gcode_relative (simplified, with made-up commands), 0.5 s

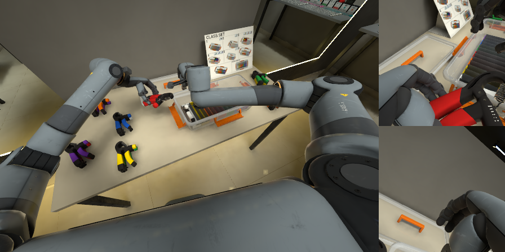R 631 -89 266, 39 7 -92, 92 -3 39, 44, tips 17 17 123, 26 77 125, 6 77 125, -13 40 66. L 614 67 207, -39 -37 -84, -87 46 20, 52, tips 16 -11 123, 26 -78 124, 6 -80 124, -13 -42 57. Base. Camera 120 -15 655, 55 -11 -83, -20 -98 0

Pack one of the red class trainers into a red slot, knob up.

T1 G91 G1 X13.2 Y16.2 Z102.8 A7.5 B-13.2 C-14.6 S43.7
T2 G91 G1 X48.9 Y-44.5 Z46.1 A-6.7 B23.1 C21.3 S36.8
